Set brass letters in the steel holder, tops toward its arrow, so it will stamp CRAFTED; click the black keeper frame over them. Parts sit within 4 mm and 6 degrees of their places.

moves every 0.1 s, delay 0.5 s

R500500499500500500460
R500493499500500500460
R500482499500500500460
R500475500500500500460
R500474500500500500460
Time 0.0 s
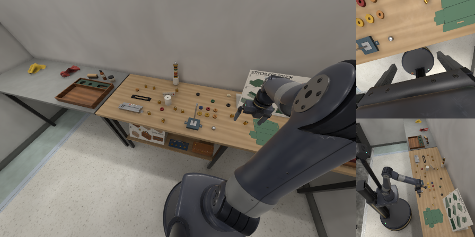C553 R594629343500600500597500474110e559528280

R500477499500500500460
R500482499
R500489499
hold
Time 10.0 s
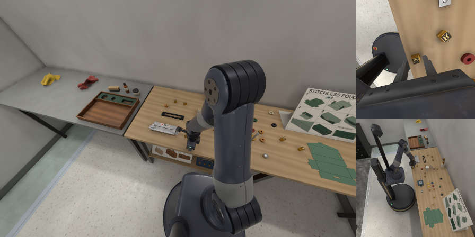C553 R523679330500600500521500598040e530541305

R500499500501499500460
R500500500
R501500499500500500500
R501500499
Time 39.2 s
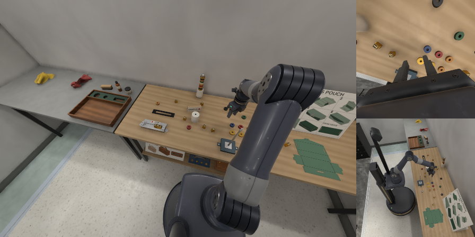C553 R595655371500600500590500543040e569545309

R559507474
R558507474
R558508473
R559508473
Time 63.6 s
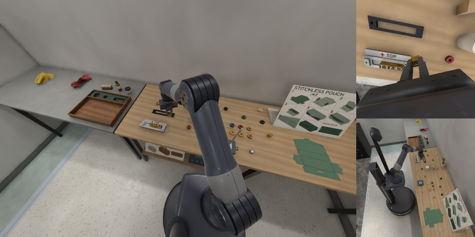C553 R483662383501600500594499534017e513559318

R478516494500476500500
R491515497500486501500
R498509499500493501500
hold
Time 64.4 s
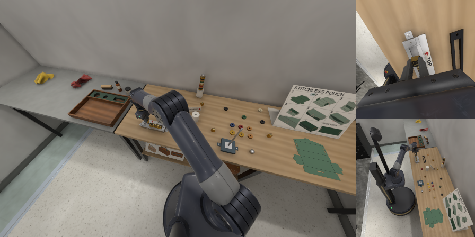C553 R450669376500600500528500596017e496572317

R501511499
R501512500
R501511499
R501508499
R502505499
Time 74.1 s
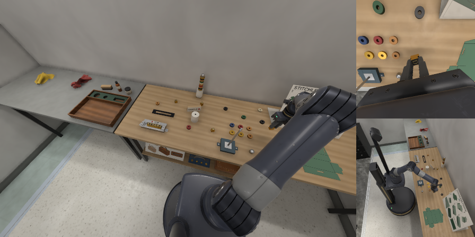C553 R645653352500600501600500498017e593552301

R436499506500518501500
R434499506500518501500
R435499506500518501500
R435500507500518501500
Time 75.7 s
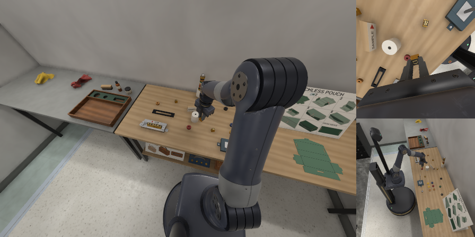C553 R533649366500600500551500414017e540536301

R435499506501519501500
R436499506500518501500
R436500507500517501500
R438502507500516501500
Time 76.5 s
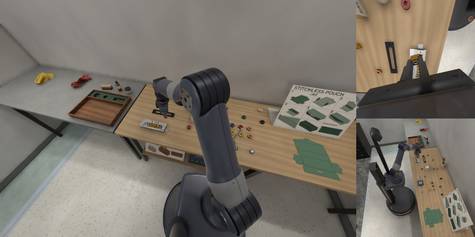C553 R477649373500600500499500400017e514549309

R478535502500506501500
R491529501500504501500
R498519500
R501508499501501500500
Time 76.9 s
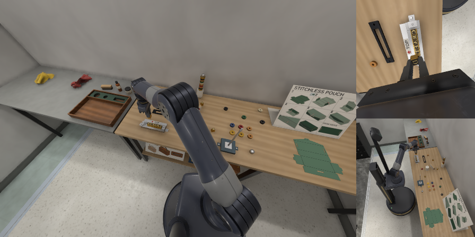C553 R451656376501600500480500402017e499565314

hold
hold
hold
hold
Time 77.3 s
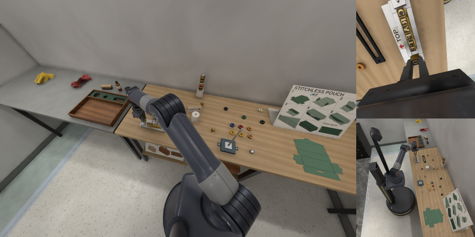C553 R445668377500600500473500404017e494575317

R502499500
R503499500
hold
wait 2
R502502499
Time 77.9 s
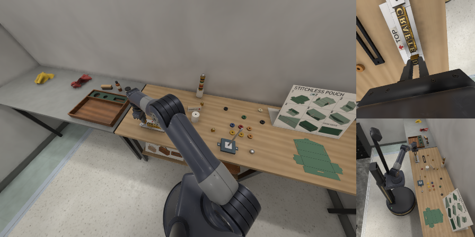C553 R445669377500600501473501404017e494575317

R502506499
R502510499499501500500
R502511499
R502510499
R502508499
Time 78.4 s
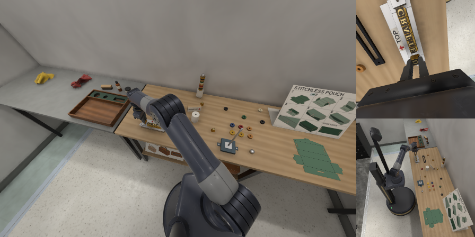C553 R445670377500600501473501404017e494575317

R501506499
R501506499
R501505499
R501504499
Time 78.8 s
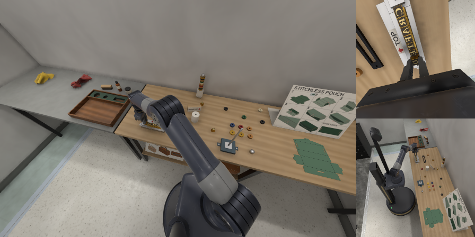C553 R446674377500600500472500404017e493577318

hold
hold
R501502499500500500513
hold
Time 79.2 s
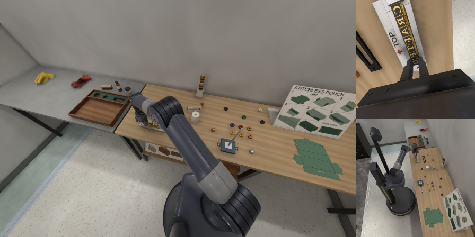C553 R446677377500600500472500404017e493579319

hold
hold
R502490500500500501526
R504476502
R513470512
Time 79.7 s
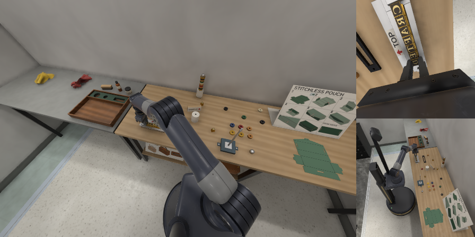C553 R446678377500600500472500404021e493579319

R529474527
R541484540500499500500
R546492545
R544502542
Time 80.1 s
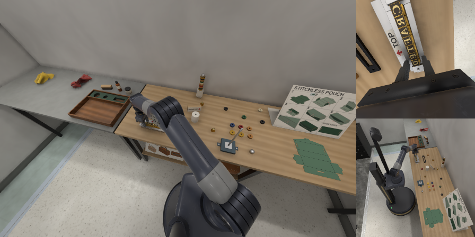C553 R446676377500600500472500404043e494577318

R539509537
R528515527
R515519514
R506516504
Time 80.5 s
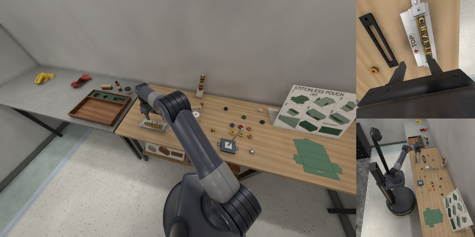C553 R460666390499600500473500404056e503577325

R502507500
hold
hold
hold
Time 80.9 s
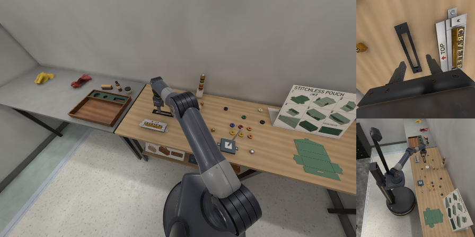C553 R474671404499600499473499404056e509587332

hold
R500499498
hold
hold
hold
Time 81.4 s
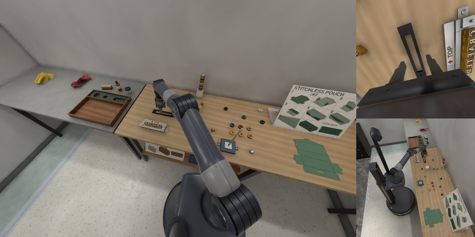C553 R475675405500600500473500404056e509588333

R501507500
R501516501
R501520501
R501517500501499500500
R501512499
R500507499500500500460
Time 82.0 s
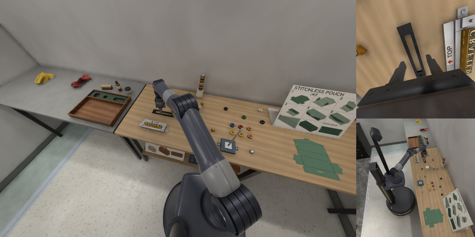C553 R475676405500600500473500404056e509588333

R500503499500500500460
R501501499500500500460
R501500499500500500460
R501500499500500500462
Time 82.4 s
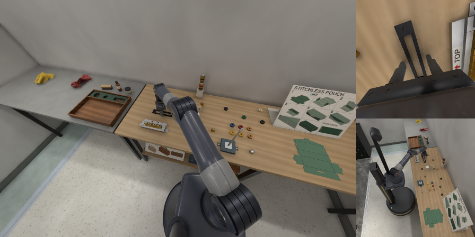C553 R475684405500600500474500404056e508593334

hold
hold
hold
hold
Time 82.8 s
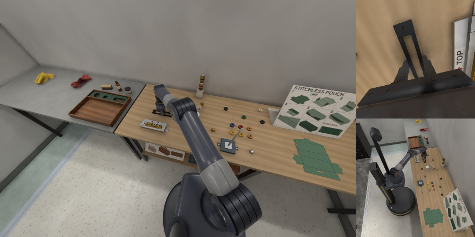C553 R475685405500600500473500404038e508594334

R501484499
R500468497
R496456489502500500500
R490457478503500499500
R484466465505501498500
R480481455507501498500
R479492451507500498500
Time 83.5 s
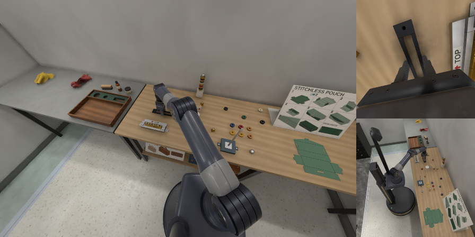C553 R475678405500600500473500404037e509590333

R479499451507500498500
R481508457507500498500
R486515466507500498500
R493517481505501499500
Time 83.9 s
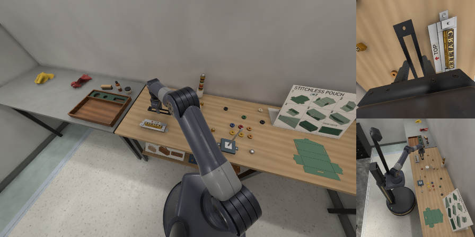C553 R468665392502600508473508404037e506569322

R497516493503500500500
R500510499502500500500
hold
hold
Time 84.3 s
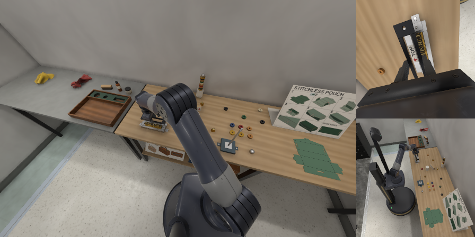C553 R460668374506598519473519406037e500560311

hold
hold
hold
hold
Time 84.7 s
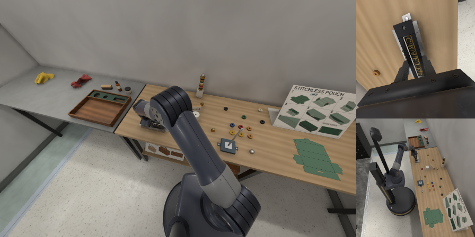C553 R459673372506597522473523406037e498561310

R501499500
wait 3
R500499499
R500499499501500500500
R500500498505500498500
R500502498509500497500
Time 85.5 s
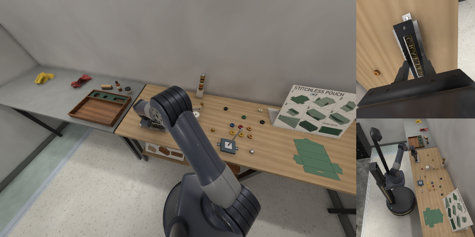C553 R459673372506597522473523406037e498562310

R501503499510500497500
R501503500508500498500
R501502501
R502500503499500500500
R502499503493500502500
R502500502487500504500
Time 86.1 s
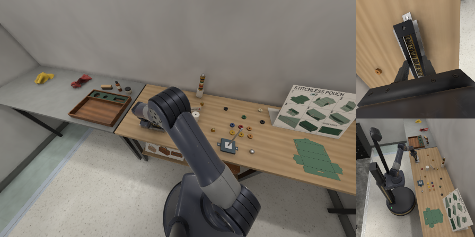C553 R459674372509595530474531409037e496561308

R502501501485500504500
R501501501485500504500
R501502500485500504500
R501502500486500504500
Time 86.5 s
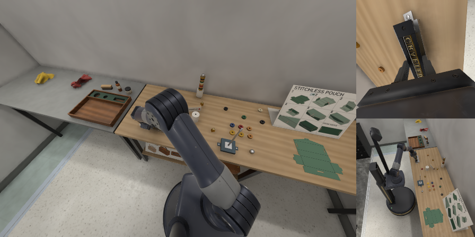C553 R459675373510594533474534410037e496562309

R500503499492500503500
R500503499
R501503499500500500500
hold
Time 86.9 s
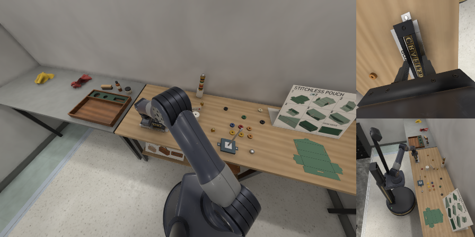C553 R459675373503599510473511404037e499566315

hold
hold
R501503499
R501508499
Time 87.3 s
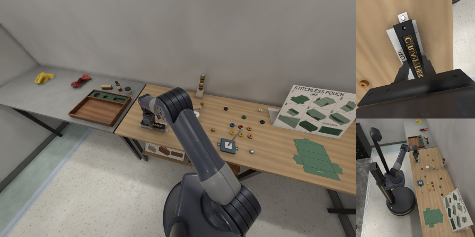C553 R459677373500600500473500404037e499569318

R501511499
R501513499
R501514499
hold
R501514500
